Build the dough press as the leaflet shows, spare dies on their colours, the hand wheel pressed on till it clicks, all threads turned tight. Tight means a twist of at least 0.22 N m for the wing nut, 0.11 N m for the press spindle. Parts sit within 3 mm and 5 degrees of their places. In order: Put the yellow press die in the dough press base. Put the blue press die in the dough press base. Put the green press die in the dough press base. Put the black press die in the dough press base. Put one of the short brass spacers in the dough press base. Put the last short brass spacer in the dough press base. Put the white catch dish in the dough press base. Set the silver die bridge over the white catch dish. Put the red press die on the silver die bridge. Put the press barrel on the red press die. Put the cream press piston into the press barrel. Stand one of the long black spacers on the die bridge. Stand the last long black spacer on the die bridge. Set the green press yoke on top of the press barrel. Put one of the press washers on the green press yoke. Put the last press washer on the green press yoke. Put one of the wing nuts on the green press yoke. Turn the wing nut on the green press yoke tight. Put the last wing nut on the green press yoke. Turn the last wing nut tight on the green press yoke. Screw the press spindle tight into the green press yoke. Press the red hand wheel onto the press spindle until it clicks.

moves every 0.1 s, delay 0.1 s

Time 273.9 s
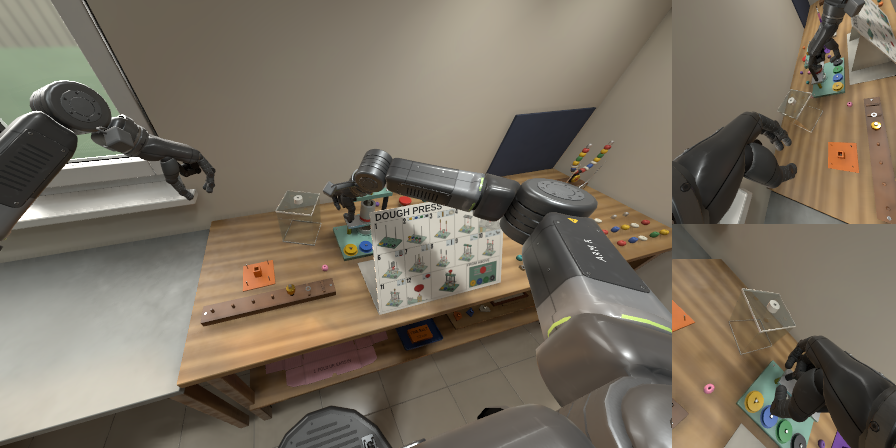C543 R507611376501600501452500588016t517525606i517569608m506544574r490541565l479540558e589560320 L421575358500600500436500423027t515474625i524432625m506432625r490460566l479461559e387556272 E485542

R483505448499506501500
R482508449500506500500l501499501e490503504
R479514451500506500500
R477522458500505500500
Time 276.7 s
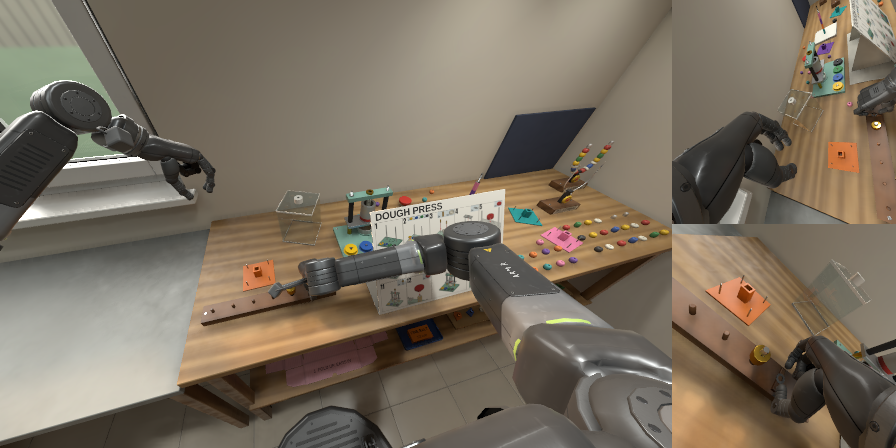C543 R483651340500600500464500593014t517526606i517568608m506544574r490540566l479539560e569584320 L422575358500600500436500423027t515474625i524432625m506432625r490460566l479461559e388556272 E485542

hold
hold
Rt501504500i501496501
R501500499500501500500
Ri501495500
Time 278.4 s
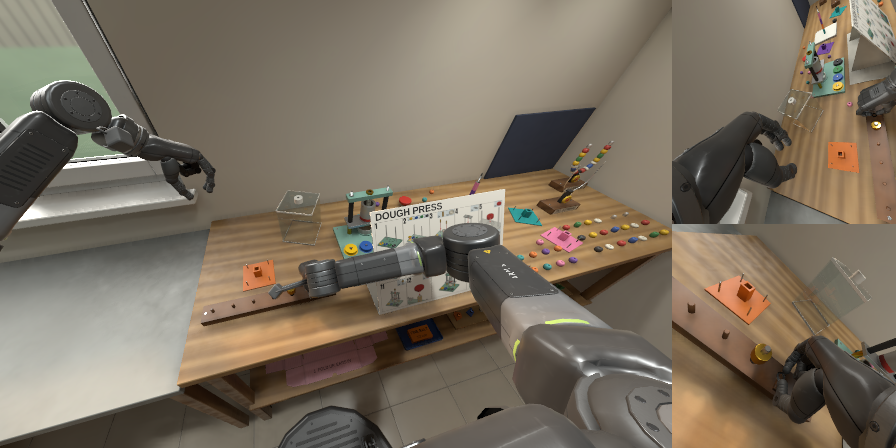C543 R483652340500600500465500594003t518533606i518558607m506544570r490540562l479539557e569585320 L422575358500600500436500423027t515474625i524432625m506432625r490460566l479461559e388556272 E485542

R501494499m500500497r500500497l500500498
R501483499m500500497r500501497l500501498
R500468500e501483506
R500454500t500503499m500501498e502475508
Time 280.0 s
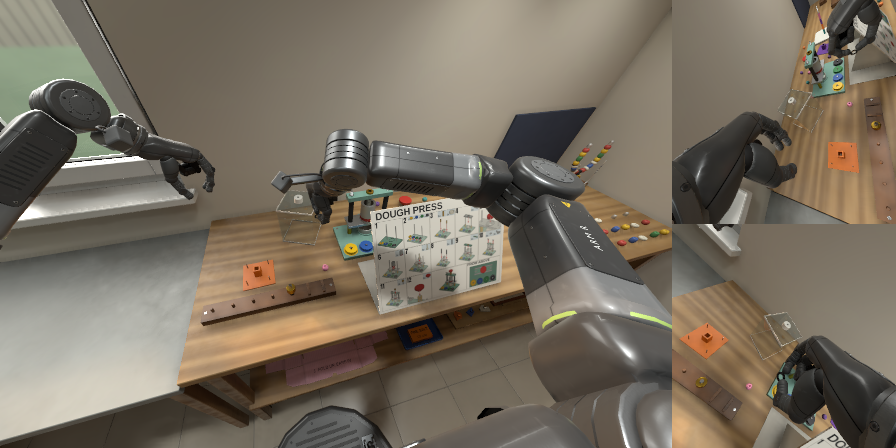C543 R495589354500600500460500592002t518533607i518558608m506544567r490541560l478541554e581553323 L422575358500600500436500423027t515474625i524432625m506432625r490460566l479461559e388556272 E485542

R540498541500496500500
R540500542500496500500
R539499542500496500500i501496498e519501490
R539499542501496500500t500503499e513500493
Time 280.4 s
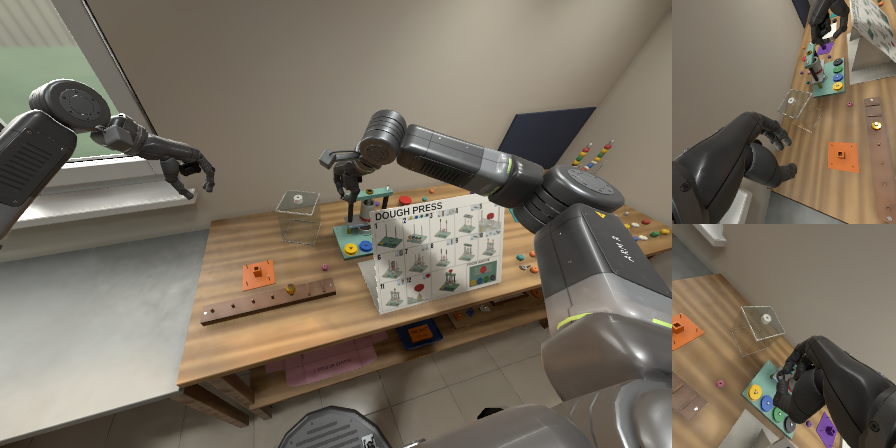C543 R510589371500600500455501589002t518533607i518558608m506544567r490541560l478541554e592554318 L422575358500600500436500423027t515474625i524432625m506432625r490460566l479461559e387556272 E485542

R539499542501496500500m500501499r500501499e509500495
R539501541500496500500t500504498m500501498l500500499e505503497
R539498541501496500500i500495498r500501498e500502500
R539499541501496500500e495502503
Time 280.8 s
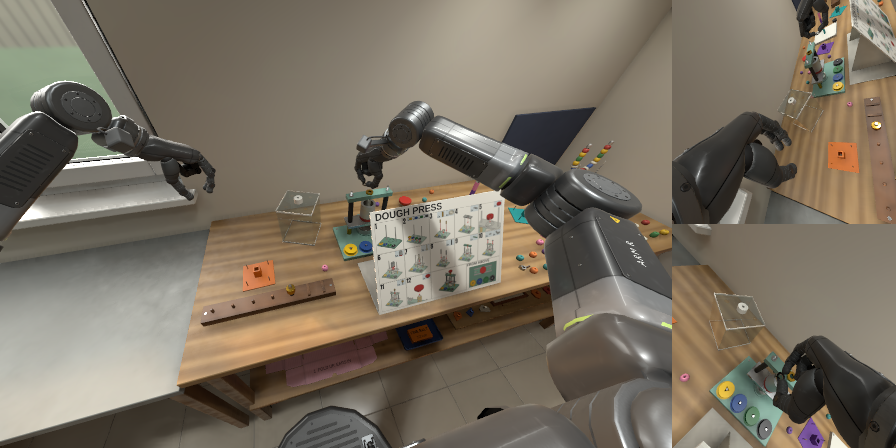C543 R526589389500600499450501587003t518533607i519558608m506545566r490542559l478541553e596555316 L421575358500600500436500423027t515474625i524432625m506432625r490460566l479461559e387556272 E485542

R539501541501495500500i501495498m500500499e491501505
R539506541500495500500
R534515536
R526529528501498499500
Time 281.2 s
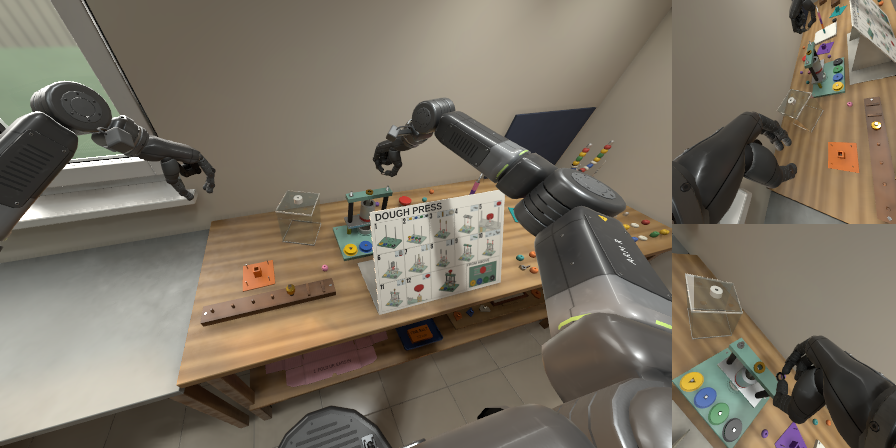C543 R542591406500600499444500583003t517533607i518557608m506545565r490542558l478541553e593555318 L421575358500600500436500423027t515474625i524432625m506432625r490460566l479461559e387556272 E485542

R517536517501498499500
R508532508
R502520501
R500509498t500503499i500496498
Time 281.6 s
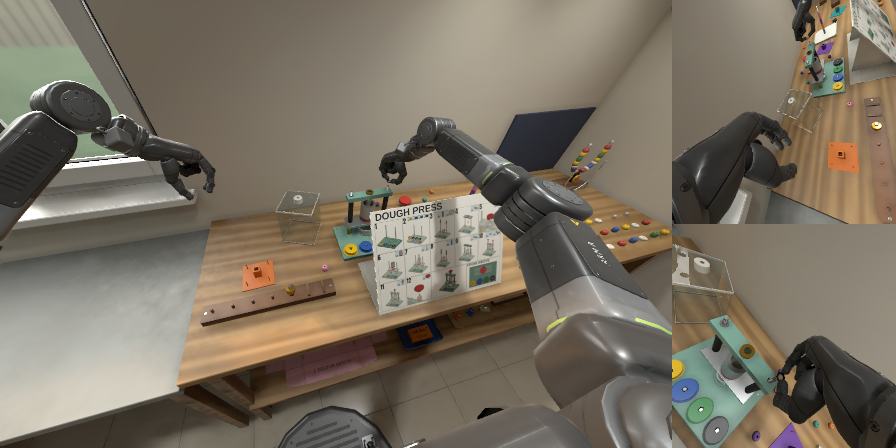C543 R548604412500600500443500582003t517533607i518557608m506545565r490542558l478541553e587561320 L422575358500600500436500423027t515474625i524432625m506432625r490460566l479461559e387556271 E485542

Rm500500502r500499501l501500501
Rr500499502
R499498499i501497498m500499503
Rl500500501
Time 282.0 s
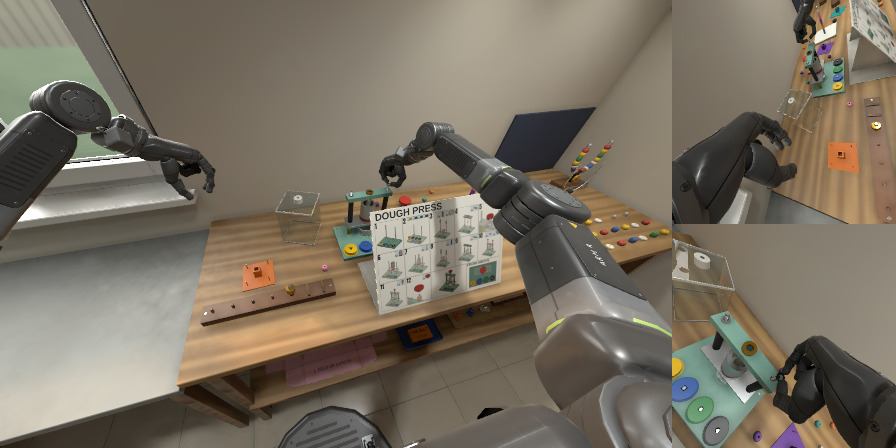C543 R548605412500600500443500582003t517533607i518557608m507544566r490542559l479541554e588562320 L421575358500600500436500423027t515474625i524432625m506432625r490460566l479461559e387556272 E485542

R498498499
R498499499
R498500499
R499501499
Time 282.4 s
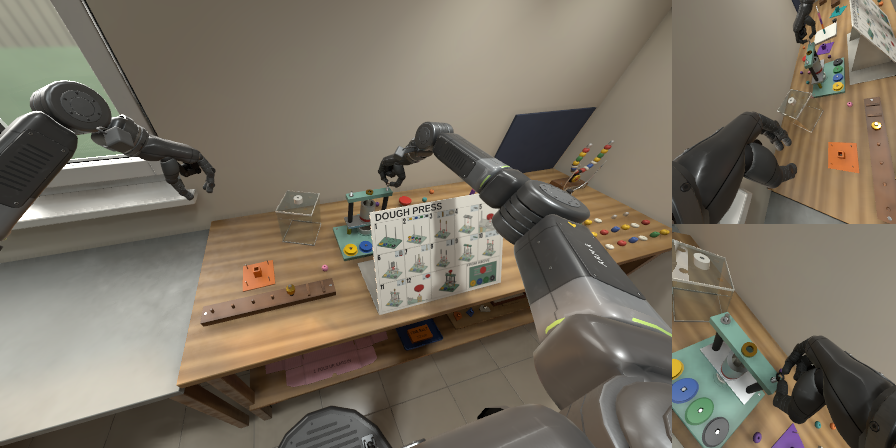C543 R547605412500600500443500582002t517533607i519557608m507543568r490542560l478540554e587562320 L421575358500600500436500423027t515474625i524432625m506432625r490460566l479461559e387556272 E485542

R499501499
R500501499
R500501499
R500501498
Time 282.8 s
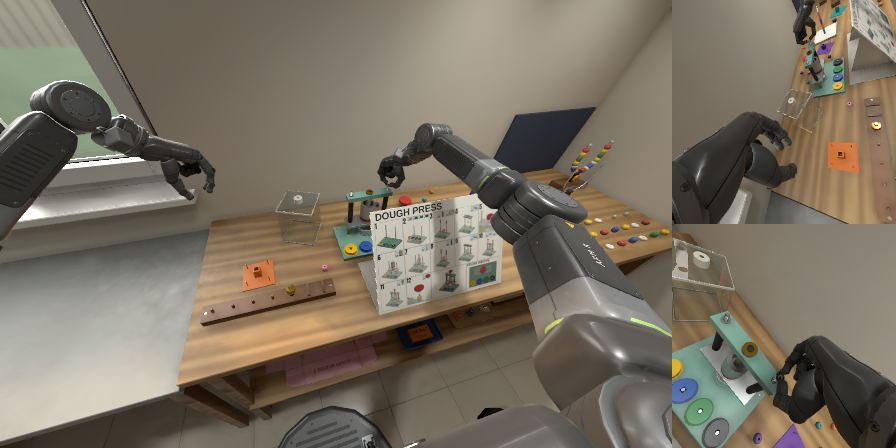C543 R547606413500600500443500582002t517533607i519557608m507543568r490542560l478540554e587562320 L422575358500600500436500423027t515474625i524432625m506432625r490460566l479461559e387556272 E485542

R499502498
R500504498
R499504499
R499503499
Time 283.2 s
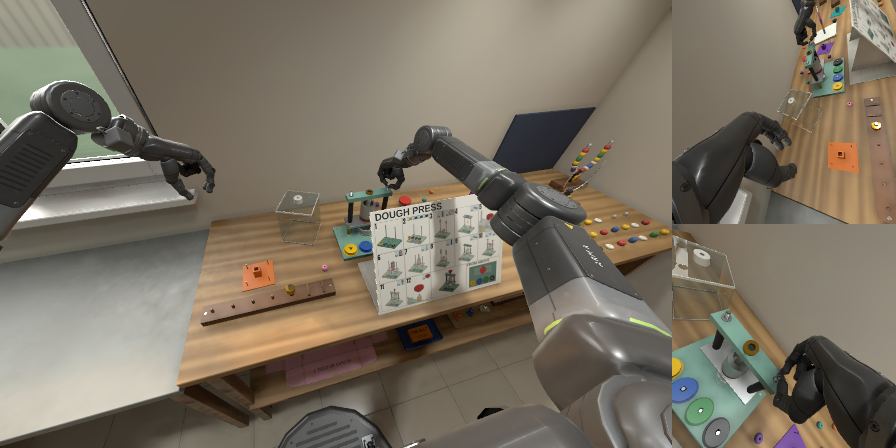C543 R547608412500600500443500582002t517533607i519557608m507543568r490542560l478540554e587563320 L421575358500600500436500423027t515474625i524432625m506432625r490460566l479461559e387556272 E485542

R499503499
R499504499
R499504499
R500503498
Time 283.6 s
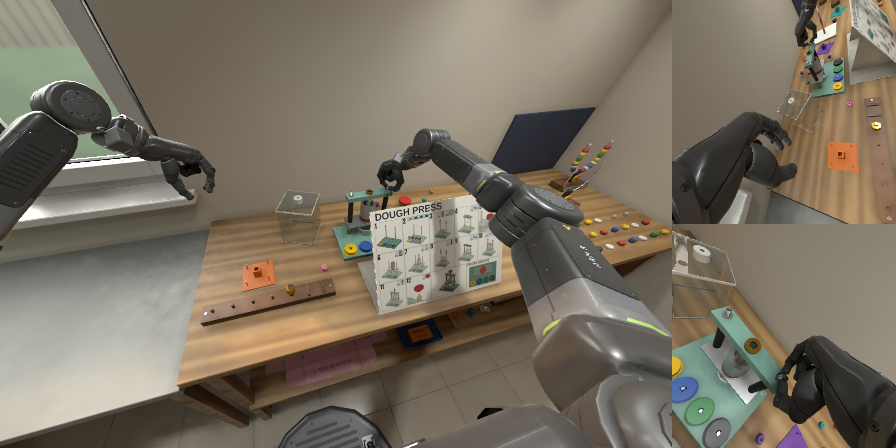C543 R547610413500600500443500582003t517533607i519557608m507543568r490542560l478540554e587564320 L421575358500600500436500423027t515474625i524432625m506432625r490460566l479461559e387556272 E485542

hold
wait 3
R499498499
R498498498
Rt502504498r500500501
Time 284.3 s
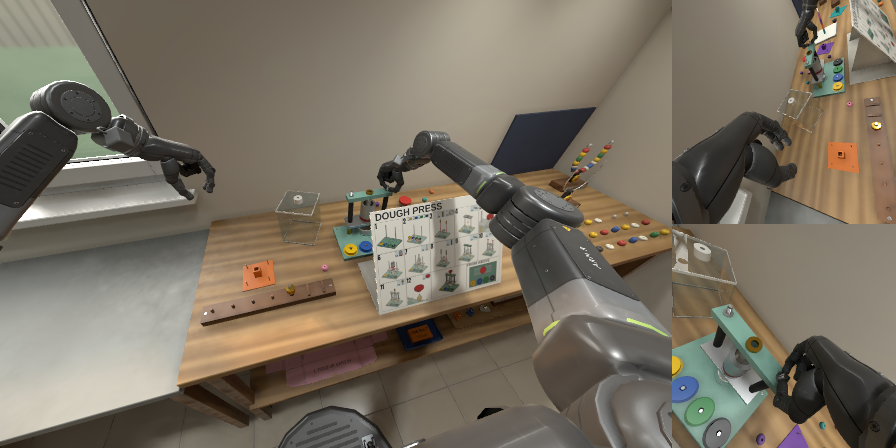C543 R547611412500600500443500582003t517533607i519557608m507543568r490542560l478540554e587565320 L422575358500600500436500423027t515474625i524432625m506432625r490460566l479461559e387556272 E485542

hold
hold
R499499498t500502499i500499500
Rt499500500i500499500r500500499
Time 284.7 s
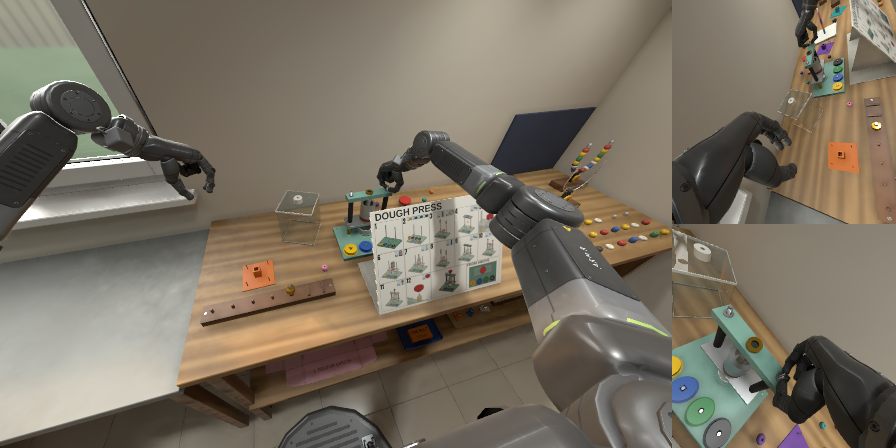C543 R547611412500600500443500582003t518533607i519557608m507543568r490542561l479540554e587565320 L421575358500600500436500423027t515474625i524432625m506432625r490460566l479461559e387556272 E485542

Rt500499500i500501500
Rt500498500i500502500
Rt500497500i500503500
R500499499t500493500i499509500m500500503r500500502l500500502
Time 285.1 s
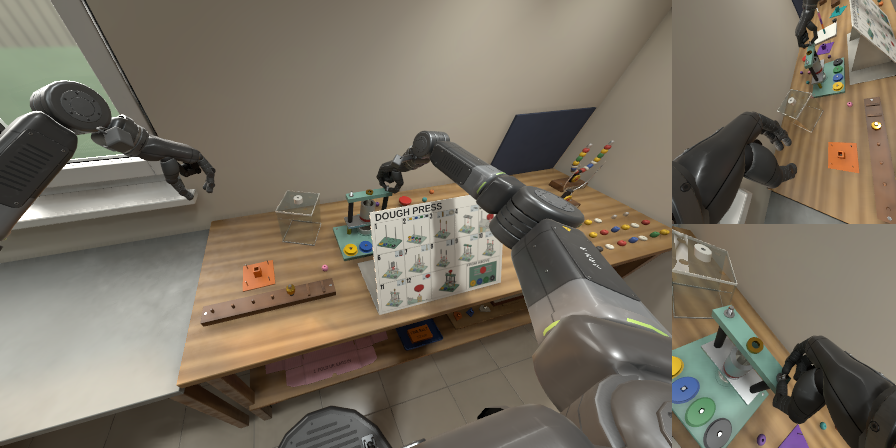C543 R547611412500600500443500582004t517532607i519558608m507544568r490541560l479540554e587565320 L421575358500600500436500423027t515474625i524432625m506432625r490460566l479461559e387556272 E485542

Ri499509499m500500505r500499504l500498503
R500497498t500497499i499507500m500500505r500499505l500499504
R503489497r500499503
R506480496r500500502
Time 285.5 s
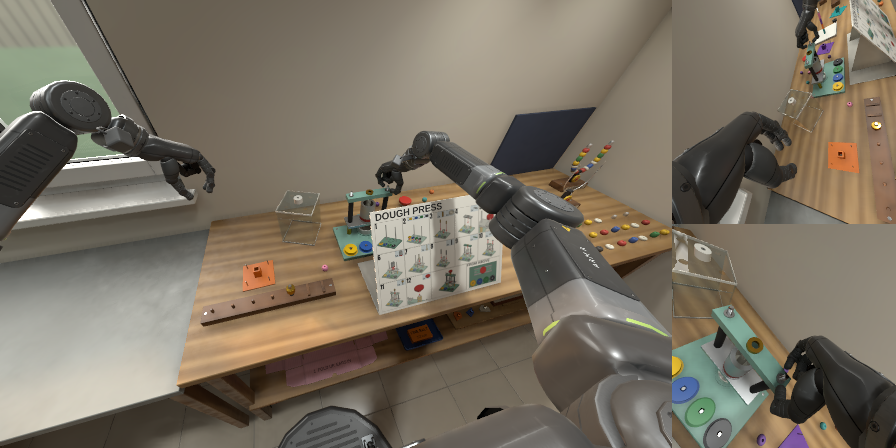C543 R547611412500600500443500582015t517525607i518567608m507543572r491541564l478539557e587565320 L421575358500600500436500423027t515474625i524432625m506432625r490460566l479461559e387556272 E485542

R510476494m500500501l501500501
R513478493e511489495
R510486495
hold
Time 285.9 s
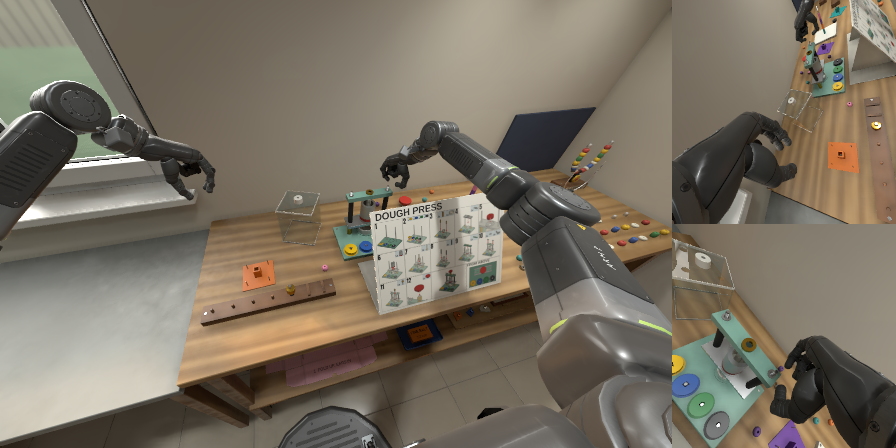C543 R551603411500600500443500582015t517526607i518568608m506543574r491541566l479539559e591561318 L422575358500600500436500423027t515474625i524432625m506432625r490460566l479461559e387556272 E485542

hold
hold
hold
hold
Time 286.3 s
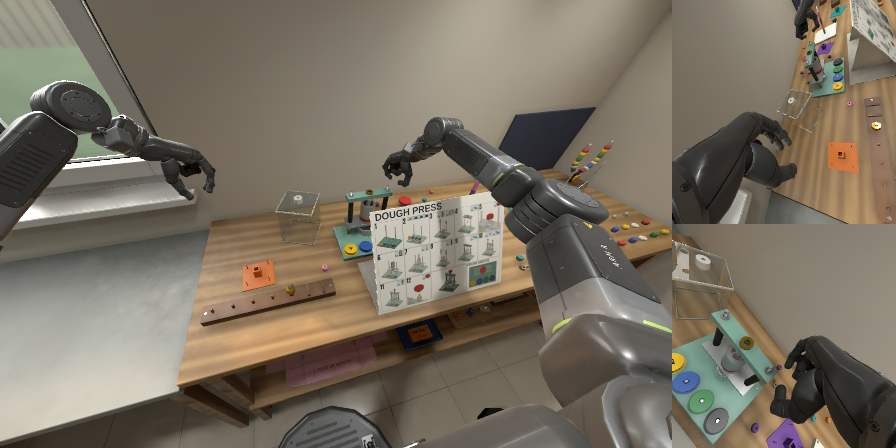C543 R552602410500600500443500582015t517526607i518568608m506543574r491541566l479539559e591560318 L421575358500600500436500423027t515474625i524432625m506432625r490460566l479461559e387556272 E485542

hold
Rt500498504i498504506
Rt500488513i497515514
Rt500474517i498528515
Rt500469512i499530508
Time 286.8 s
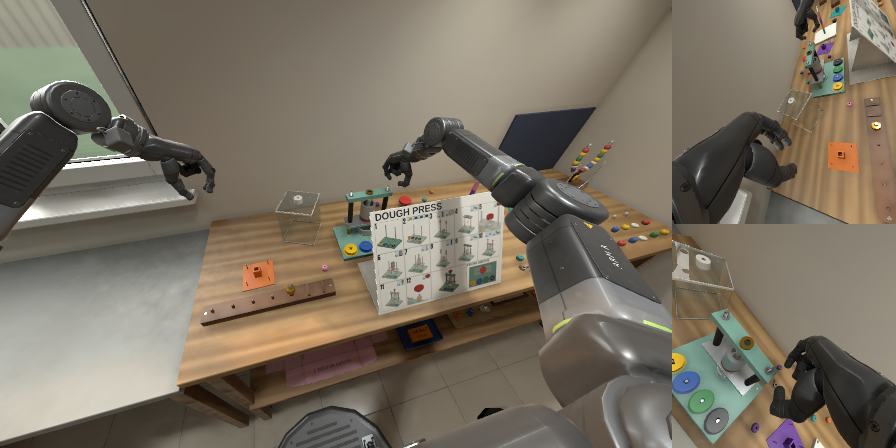C543 R552602410500600500443500582022t517522612i515575616m506543574r491541566l479539559e592560318 L421575358500600500436500423027t515474625i524432625m506432625r490460566l479461559e387556272 E485542

Rt500476503i501519501
Rt498488499i501508499
Rt498495499
hold
